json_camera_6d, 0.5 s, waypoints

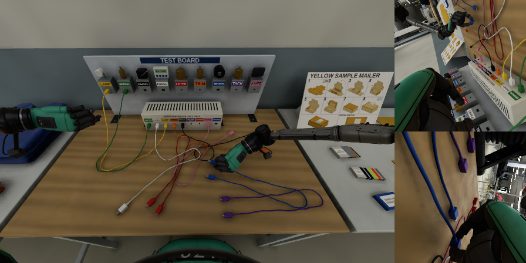R 81 133 597, -71 18 68, -37 72 -58, 4, tips 15 33 124, 16 60 125, 7 44 66, -10 40 58, -21 40 53. L -366 -55 493, 29 -39 88, -94 -29 18, 12, tips 16 -28 124, 15 -66 125, 7 -43 74, -10 -40 66, -22 -39 59. Base. Head 0 43. Camera 565, 0 -69 -73
{"right": {"position": [0.081, 0.133, 0.597], "rotation": [0.594, 0.668, 0.448, -0.375, 0.722, -0.581], "gripper": 0.004, "thumb": [0.015, 0.033, 0.124], "index": [0.016, 0.060, 0.125], "middle": [0.007, 0.044, 0.066], "ring": [-0.010, 0.040, 0.058], "little": [-0.021, 0.040, 0.053]}, "left": {"position": [-0.366, -0.055, 0.493], "rotation": [-0.181, 0.877, 0.445, -0.941, -0.286, 0.182], "gripper": 0.012, "thumb": [0.016, -0.028, 0.124], "index": [0.015, -0.066, 0.125], "middle": [0.007, -0.043, 0.074], "ring": [-0.010, -0.040, 0.066], "little": [-0.022, -0.039, 0.059]}, "base": [0.000, 0.000, 0.000], "head": [0.000, 0.752]}

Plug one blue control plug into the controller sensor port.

{"right": {"position": [0.081, 0.121, 0.584], "rotation": [0.584, 0.670, 0.458, -0.367, 0.721, -0.587], "gripper": 0.000, "thumb": [0.015, 0.036, 0.123], "index": [0.016, 0.057, 0.124], "middle": [0.007, 0.044, 0.066], "ring": [-0.010, 0.042, 0.060], "little": [-0.021, 0.040, 0.053]}, "left": {"position": [-0.366, -0.055, 0.493], "rotation": [-0.181, 0.877, 0.445, -0.941, -0.286, 0.182], "gripper": 0.012, "thumb": [0.016, -0.028, 0.124], "index": [0.016, -0.066, 0.125], "middle": [0.007, -0.044, 0.073], "ring": [-0.010, -0.040, 0.066], "little": [-0.021, -0.039, 0.059]}, "base": [0.000, 0.000, 0.000], "head": [0.000, 0.752]}
